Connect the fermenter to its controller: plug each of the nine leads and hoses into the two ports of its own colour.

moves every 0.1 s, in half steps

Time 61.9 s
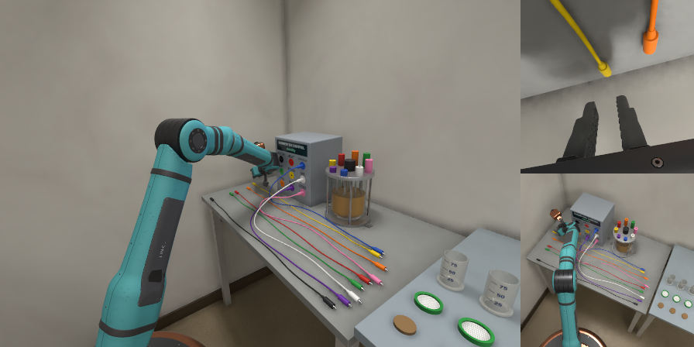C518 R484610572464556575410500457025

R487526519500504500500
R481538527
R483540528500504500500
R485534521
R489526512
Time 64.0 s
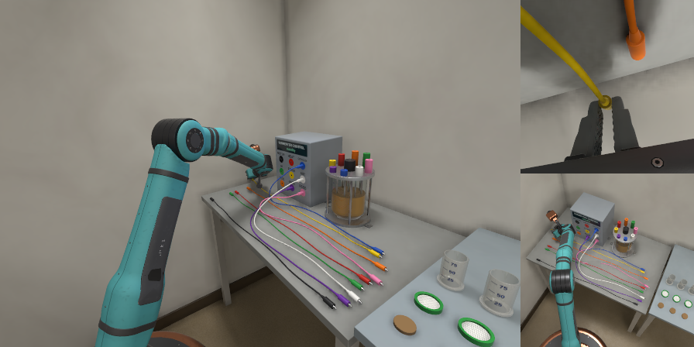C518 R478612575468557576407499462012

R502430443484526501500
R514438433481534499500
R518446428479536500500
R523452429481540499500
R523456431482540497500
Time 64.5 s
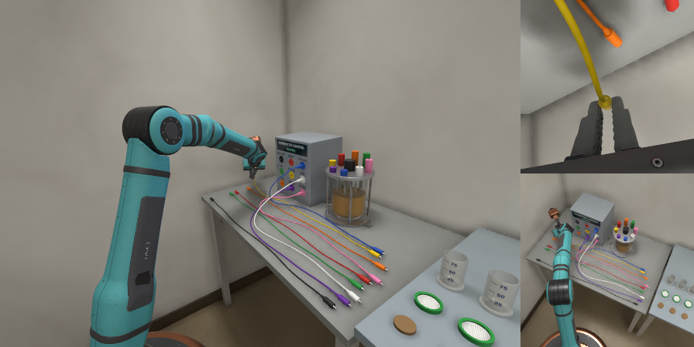C518 R481600560488568573401494489012

R524460433486542496500
R526462434488542493500
R531468435490544495500
R531468437492544494500
R533472434494544493500
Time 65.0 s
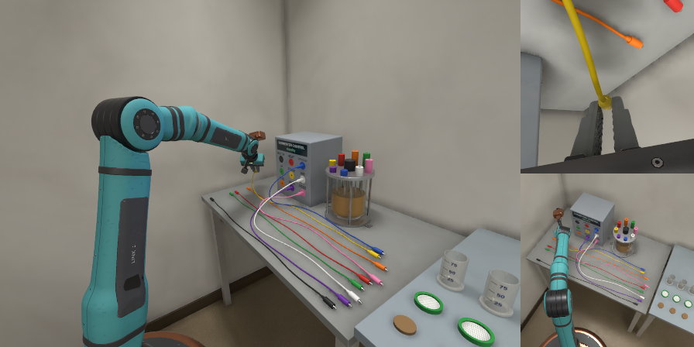C518 R488593546513574566402498522012

R533474436495544491500
R535478435499544490500
R538480437501544489500
R540484436503542491500
R542486438505542490500
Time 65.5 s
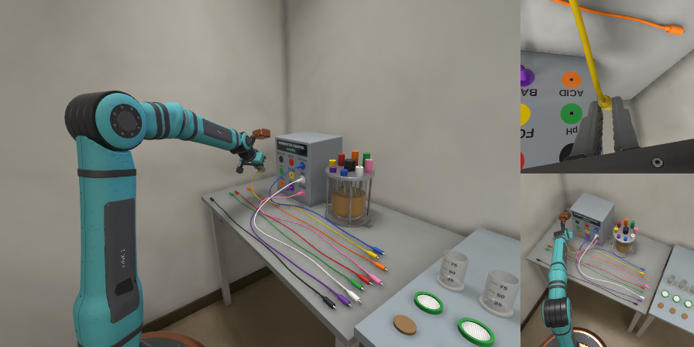C518 R496588531539572558415504553012

R544490437509542489500
R546494438511542488500
R548498438516542489500
R551502439516540489500
R553508447516536491500
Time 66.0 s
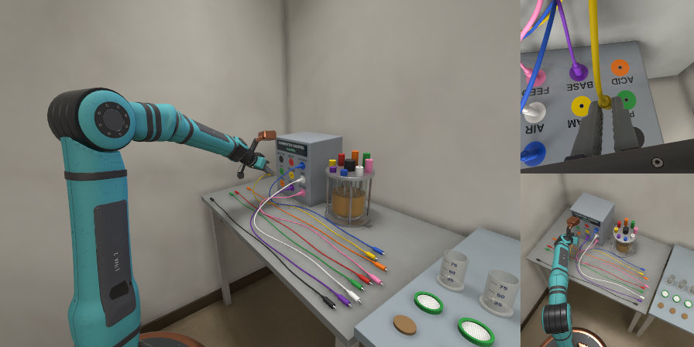C518 R507588518562562549436503577012

R556510456514530492500
R558516479511522495500
R558518498507514496500
R552518514
R543514519
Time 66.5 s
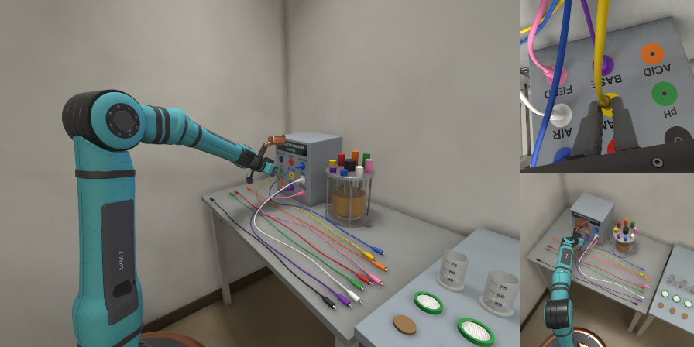C518 R519592516570557544447500585012

R527504513
hold
R500498500
R498496499
hold
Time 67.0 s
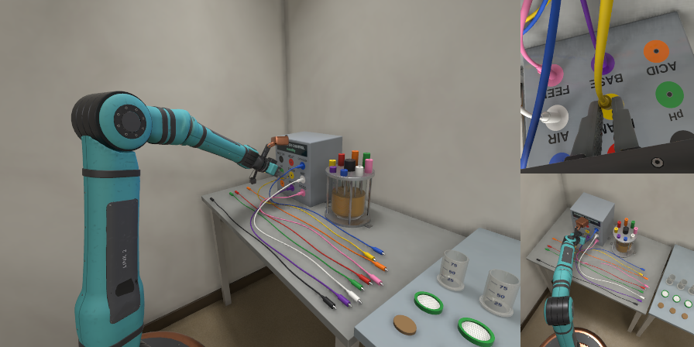C518 R522593517570557544447500585012

hold
R502496501
R507496504500502500500
R510496507
R512496507
R512496507
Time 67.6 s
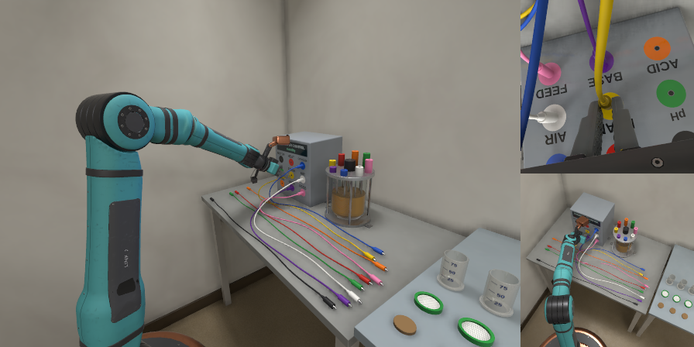C518 R523593518570557543448500585012

R512498507
R512498507497500497500
R512496507494500495500
R514496506489500491500
R515496508483500486500
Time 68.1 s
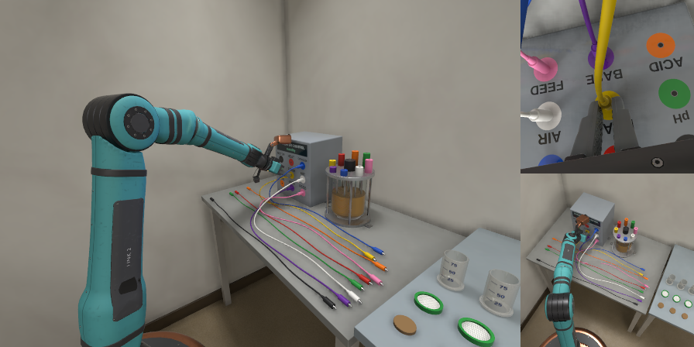C518 R526593520571557541447504585012

R515496508480500483500
R515496510478500481500
hold
R510496505493498492500
R509496503501498496500
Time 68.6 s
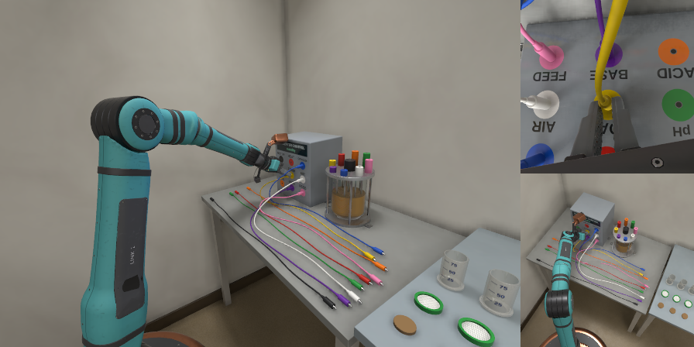C518 R527593521576556533448521583012

hold
hold
hold
R514496506511500501500
R517496508519500507500
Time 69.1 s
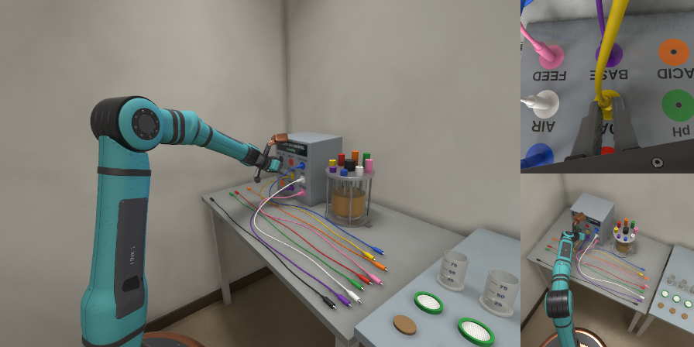C518 R527593521576556534448520583012

R519496507526500511500
R517496508529500512500
R517496508524500510500
R515496508516500504500
R512496505508500500500
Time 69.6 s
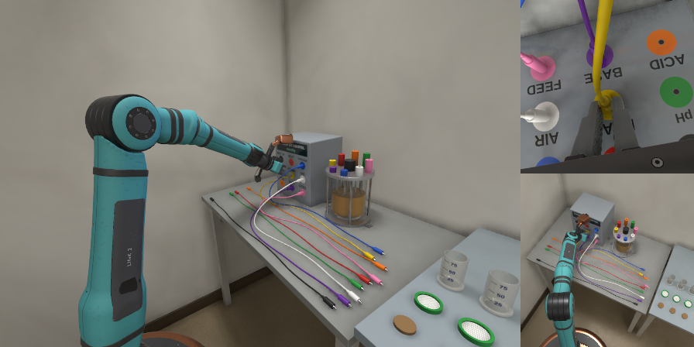C518 R527593521570557543447501585012

R507496502
R501496498504500499500
R496496495
R496496495
hold
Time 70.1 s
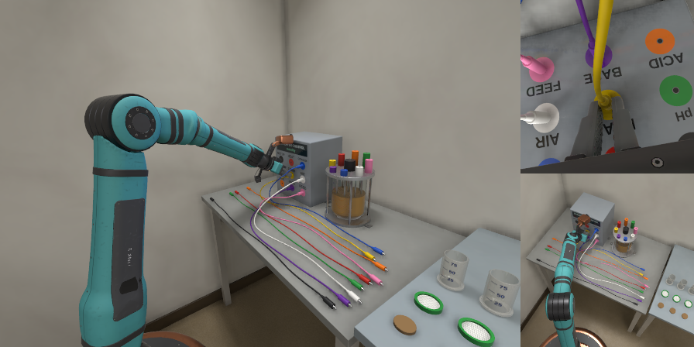C518 R527593521570556544447500585012

hold
R499496498
R502496499498500501510
hold
hold
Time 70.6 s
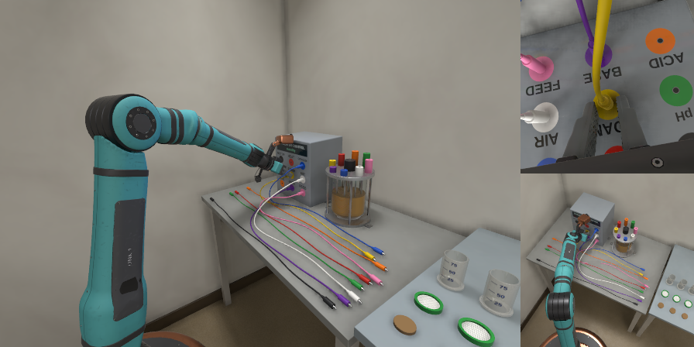C518 R527593521570557544447500585022

hold
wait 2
R486482489
R472466481
R450454479496494501500
R435460486491484505500
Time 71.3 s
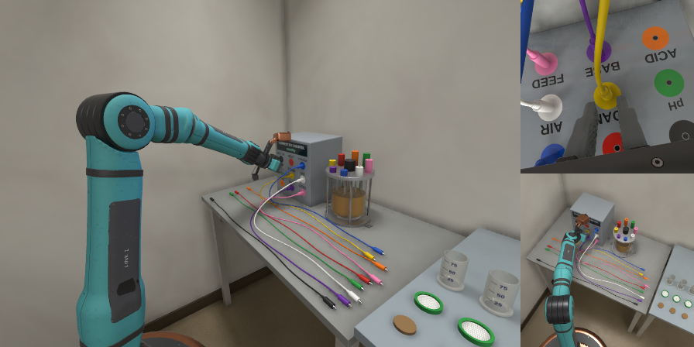C518 R523589519569557544446501584022

R430480504486472508500
R434500517482466509500
R439514526482460509500
R439516526484458509500
R438516524486456510500
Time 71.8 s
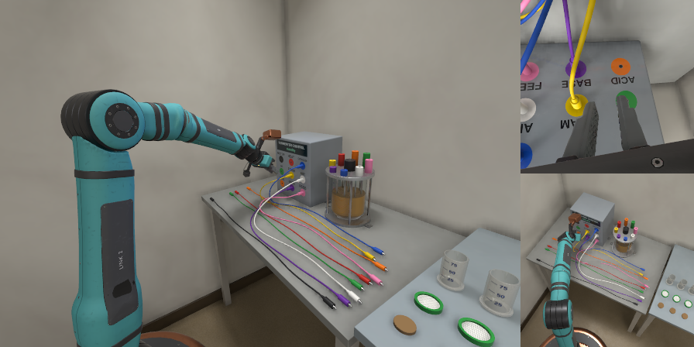C518 R509589523553567551426506567022

R440514524489456512500
R443516525489456512500
R442518523493456512500
R442518523495454512500
R444518521497454511500
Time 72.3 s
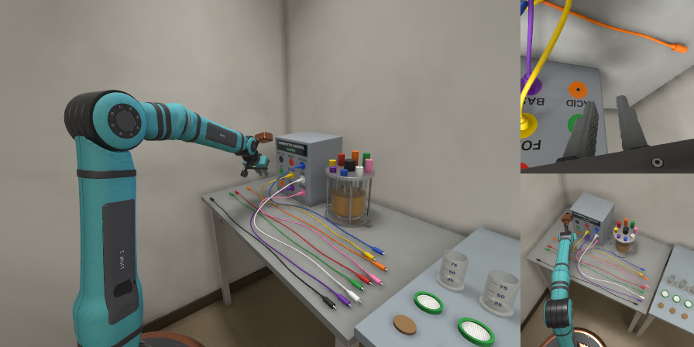C518 R496593529528575560408503538022

R445516520501454510500
R445518520503454510500
R445518520505454509500
R445518520507454508500
R445516520511454509500
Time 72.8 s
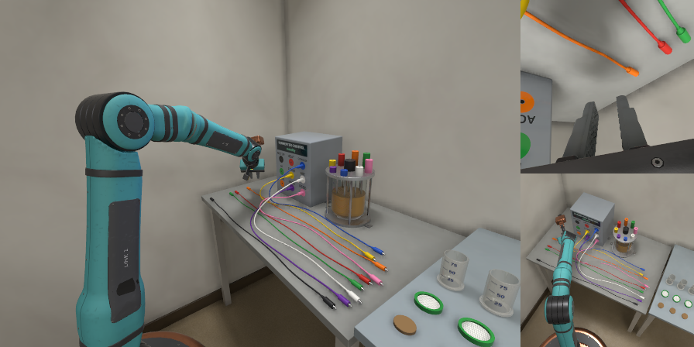C518 R484598534500575566400497504022

R445518518513454509500
R445520520516454506500
R445520518518456505500
R447520518520458505500
R447520518522460504500
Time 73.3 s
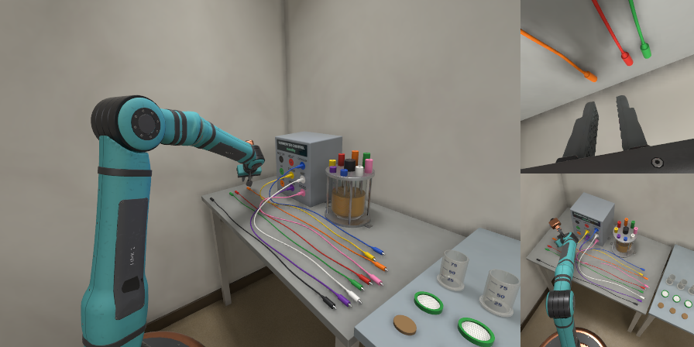C518 R473601538476567570404495472022

R451520517521464502500
R456520515521468500500
R465526515515476500500
R473530514509484502500
R484524511
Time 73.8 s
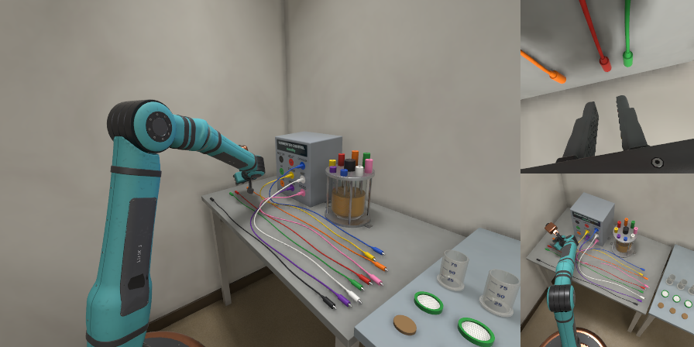C518 R463608543457556571414500448022

R493512504
hold
hold
hold
R492512509
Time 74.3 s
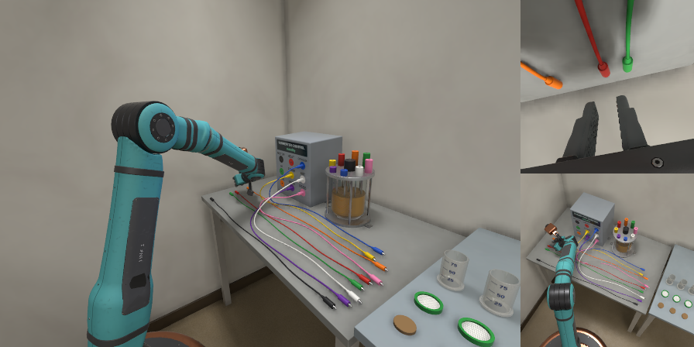C518 R462610544456556570415500447022

R483526520
R479540527
R479540527
R485534519502498499500
R489526512
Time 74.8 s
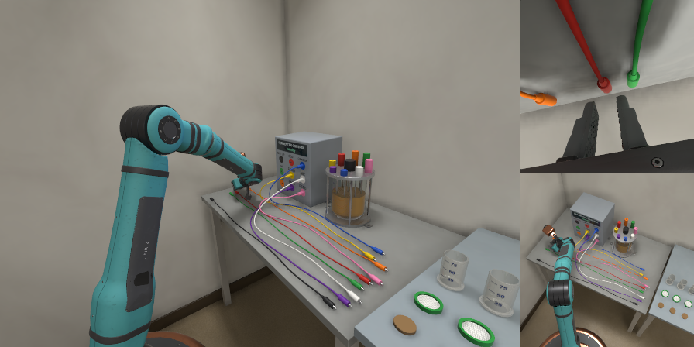C518 R458618549456556570415500447022

R493524504
R495522504
R496514501
hold
hold
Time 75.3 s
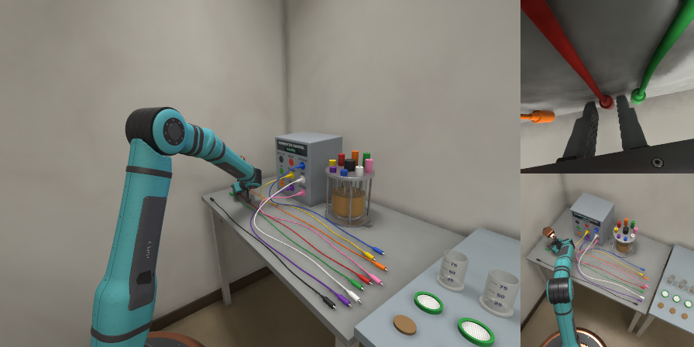C518 R458622550456556570415500447022

R499496496500500500478
hold
hold
hold
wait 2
R499476498
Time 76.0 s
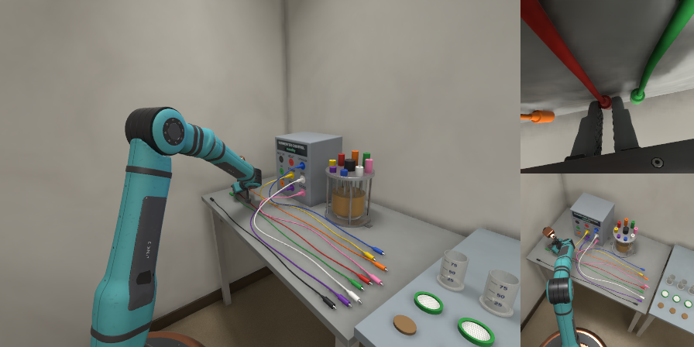C518 R458622550456556570415500447012

R499454498500502500500
R505428494498504499500
R510416491496510499500
R524410483489518499500
R536408473484526501500
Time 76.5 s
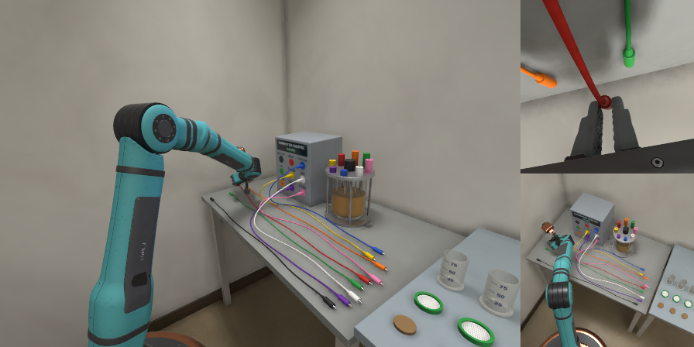C518 R460609549460558571413499451012

R544412466481534499500
R548416465480538497500
R548424465482540497500
R550430464482540495500
R550436464486542494500
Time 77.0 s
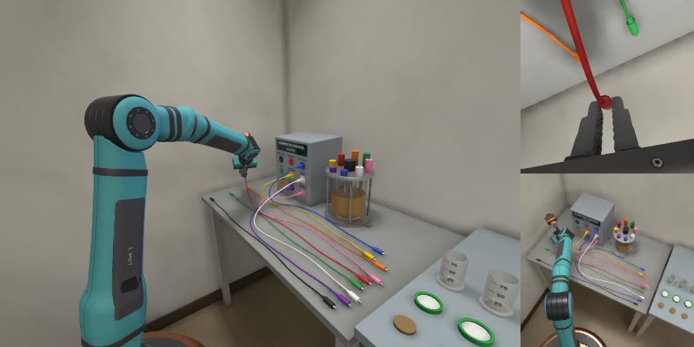C518 R470591542480569570403494478012

R550440464488542493500
R548446465490544493500
R548450465492544494500
R548456463494544493500
R548460463495544491500
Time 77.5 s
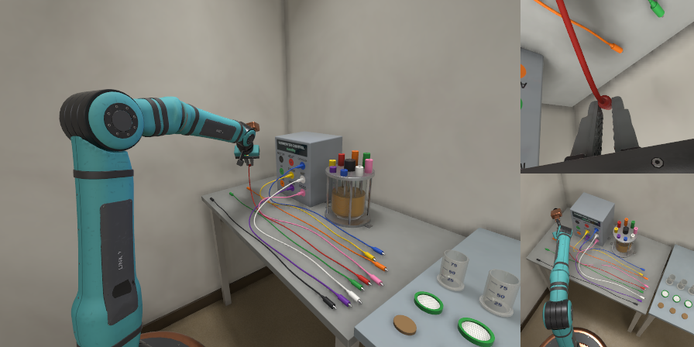C518 R481580534506575566401497512012

R548464463497544490500
R546468466499544490500
R548472465502544491500
R548476463503542491500
R548480463507542490500
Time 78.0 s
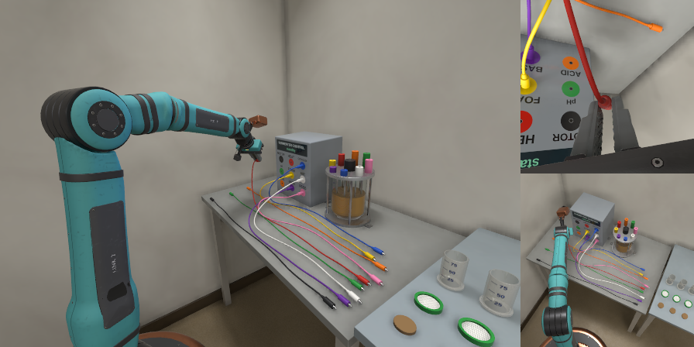C518 R492573526532574560410503544012

R548486463509542489500
R549490461511542488500
R551496460512542490500
R551500460514542490500
R549504463516540491500
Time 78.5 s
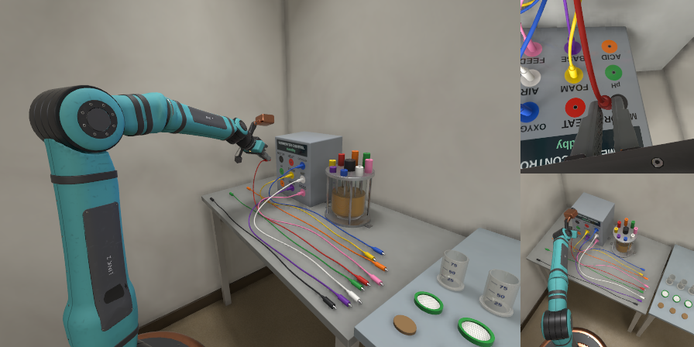C518 R503571518553566553427504568012

R549510469516534491500
R551512477514530492500
R554518492510522493500
R554518507507514496500
R551516518
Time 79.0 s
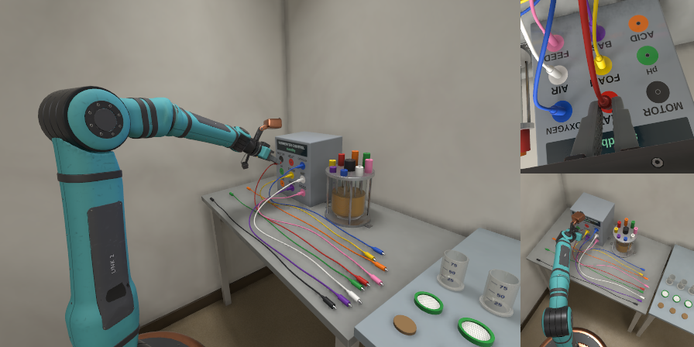C518 R516574514569557545446500584012

R544514521
R527508513500502500500
hold
hold
hold
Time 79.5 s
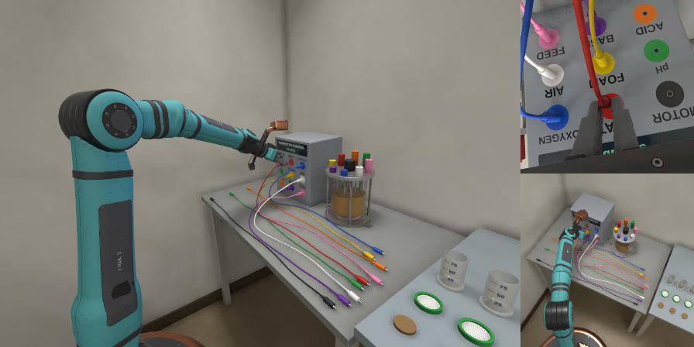C518 R522577517570557544447500585012

hold
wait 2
R502496501
R508496506
R511496509
R513496509
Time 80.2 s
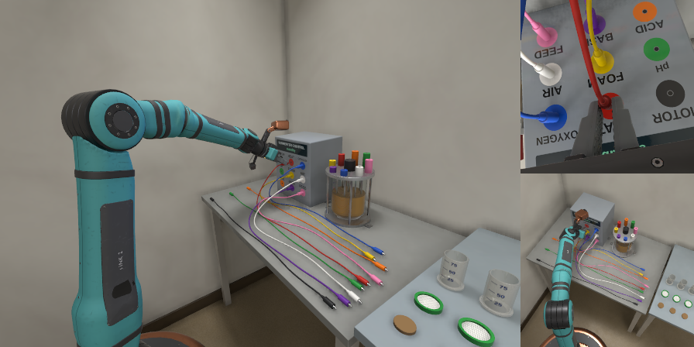C518 R523577518570557544447500585012

R512496507
R512496507
R512496507504498499500
R512496507507500502500
R512496507514500506500
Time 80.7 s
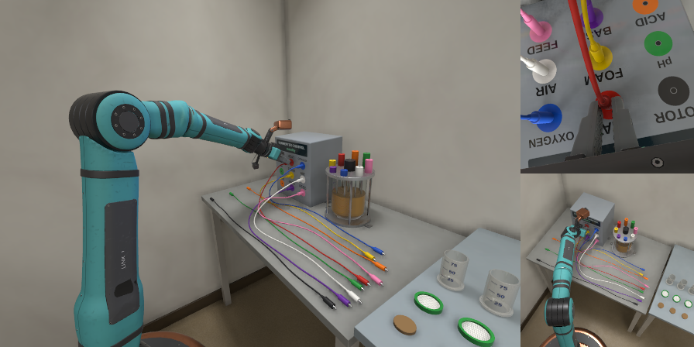C518 R526577520570556545447498585012

R515496508520500511500
R515496508524498512500
R515496508526498511500
R514496506519500507500
R510496505
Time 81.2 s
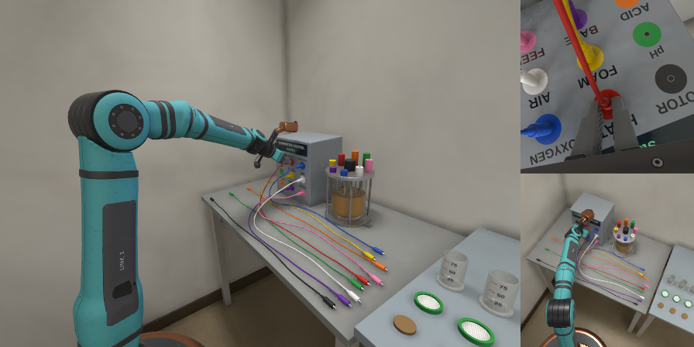C518 R527577521564555553448480583012

hold
hold
hold
R512496507496500493500
R515496510488500487500
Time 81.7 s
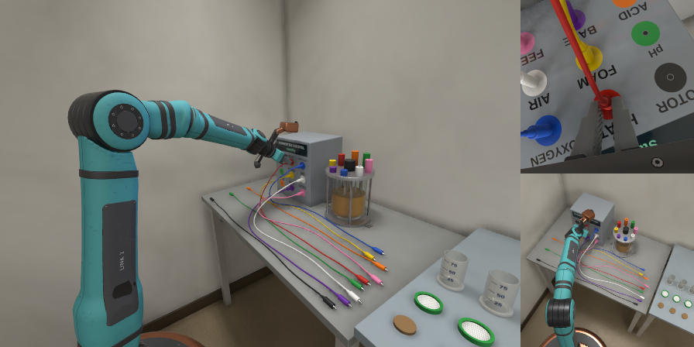C518 R527577521564555553448481583012

R515496510480500481500
R515494510477500480500
R515494510483500484500
R514494511490498488500
R510494507
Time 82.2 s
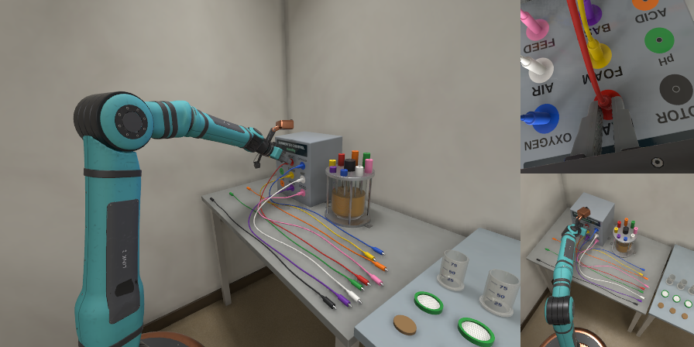C518 R527577521569557544447499585012

R505494503
R500496500501500498500
R496496495
R496496495
R496496495
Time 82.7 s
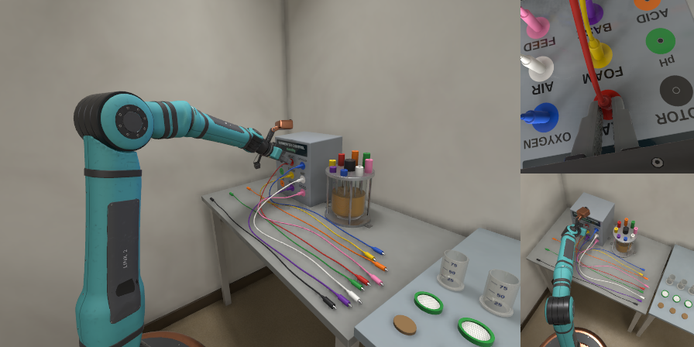C518 R527577521570556544447500585012

hold
hold
hold
R499494498
R502494499500500500510
hold
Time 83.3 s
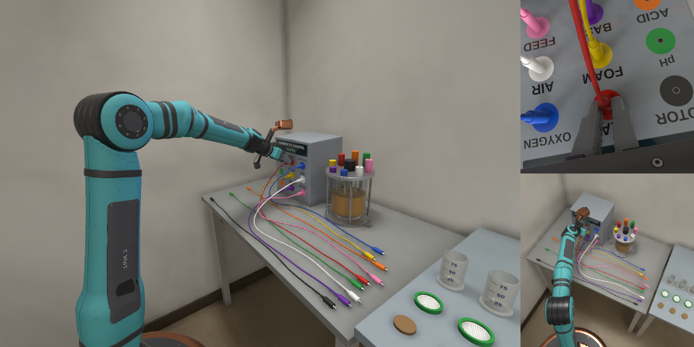C518 R527577521570556544447500585014

R500496500500500500500
R499498498
hold
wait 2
R485480490
R470466482500498500500
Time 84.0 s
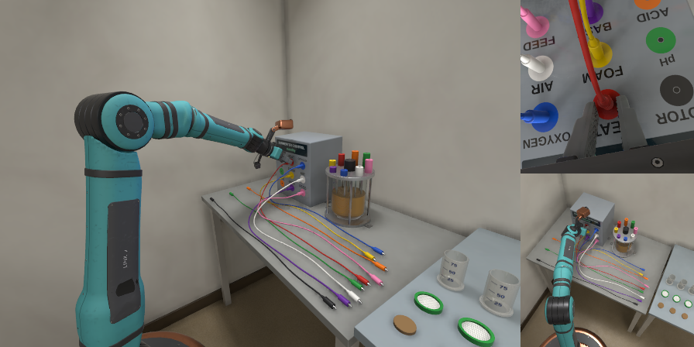C518 R527576521570556544447500585022

R451454481497492503500
R443460490491484505500
R445478510486472508500
R450498527484464509500
R455512538482460509500
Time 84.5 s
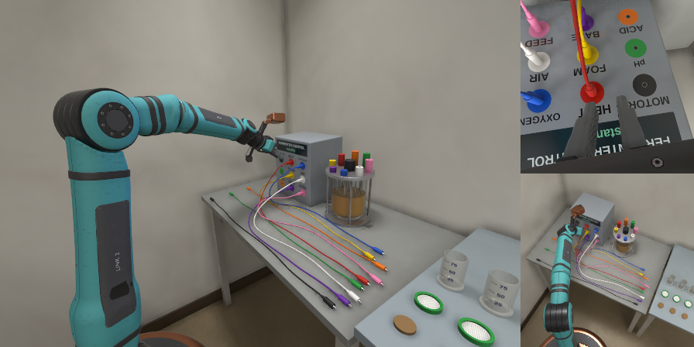C518 R516570521561562549435504576022

R456518540484458509500
R454518536486456510500
R456518534489456512500
R458522533491456511500
R458526533493454510500
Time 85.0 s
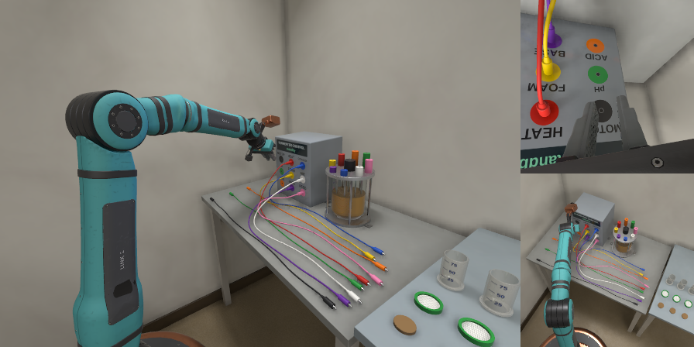C518 R507575530538572558414505550022

R458528533497454509500
R457528531499454511500
R457528531501454510500
R459532531503454510500
R459536531505454509500
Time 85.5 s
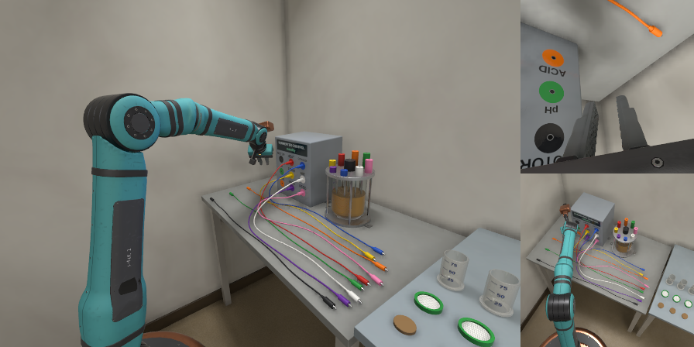C518 R497582538510575565401499517022

R458538529507454508500
R458540529510454507500
R458540529512454507500
R460544528516456506500
R461548530516456504500
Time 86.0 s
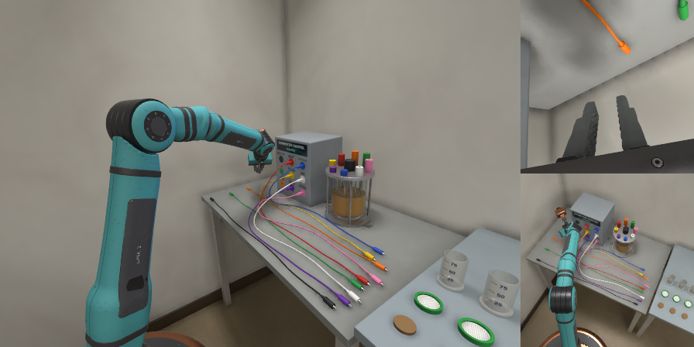C518 R488592545482570570402494481022

R460550528520458503500
R458552529521460502500
R462548526521464502500
R467546524520468503500
R473544522513476502500
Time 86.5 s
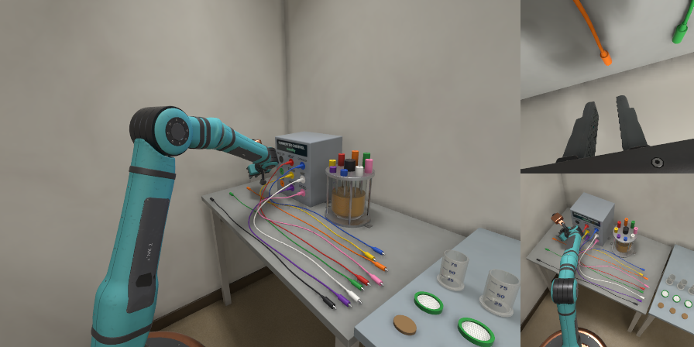C518 R480604552461559571412499452022

R480542518509486502500
R486528510
R494510502502498499500
R498498499
R499496498
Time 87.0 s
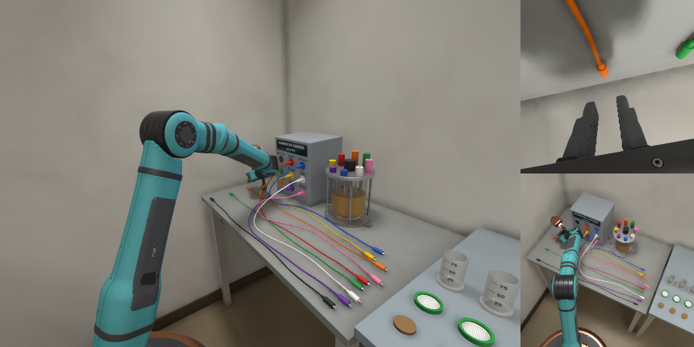C518 R478610555456556570415500447022

hold
R498500501
R492512509
R485526519
R481538527
R479540527
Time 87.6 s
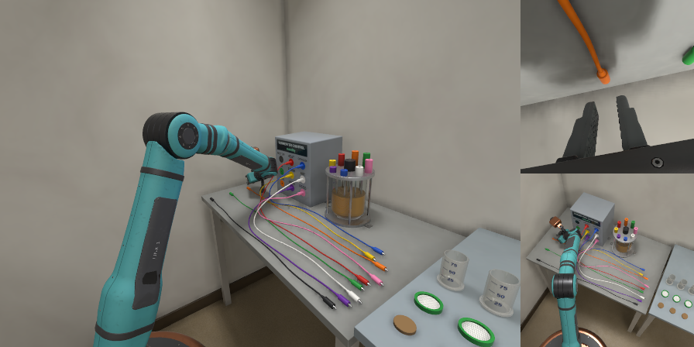C518 R476614558456556570415500447022

R483534520500500500500
R489528512
R495524506
R497520503
R496512501
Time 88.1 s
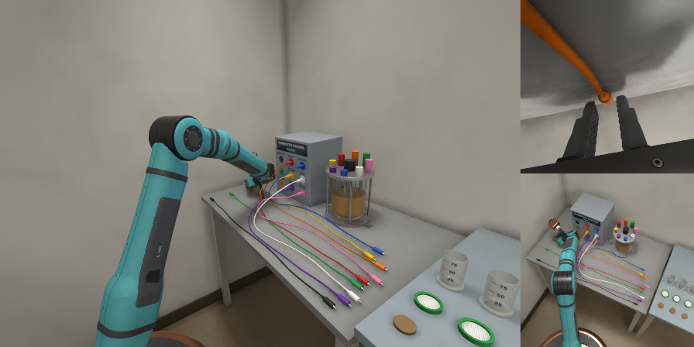C518 R474621561456556570415500447022

R498504499
hold
R499498498500500500478
hold
hold
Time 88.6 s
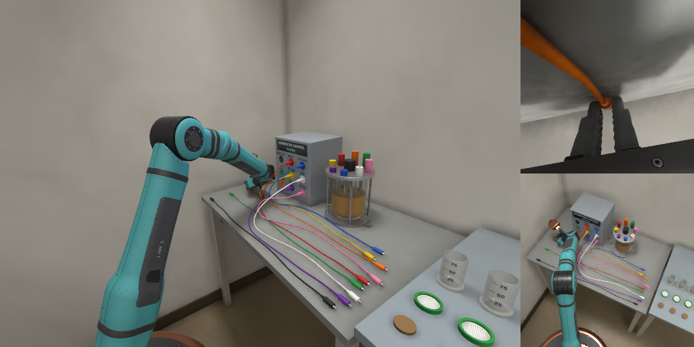C518 R473622562456556570415500447012

hold
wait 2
R499474498
R499452498498502499500
R502428493494506500500
R505422488487510500500
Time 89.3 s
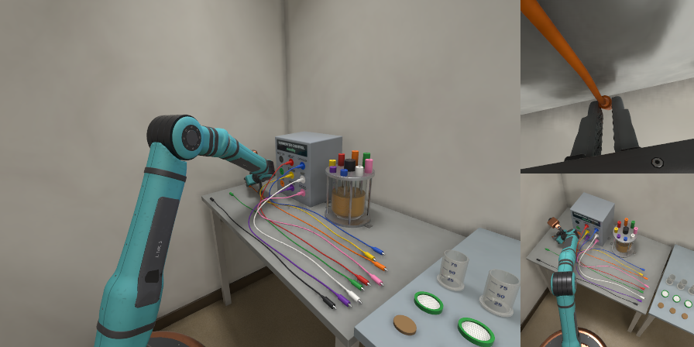C518 R474616561457557570415499448012

R511438482479518500500
R515460479470524498500
R517476474466528498500
R519482473466530498500
R519482472468532497500
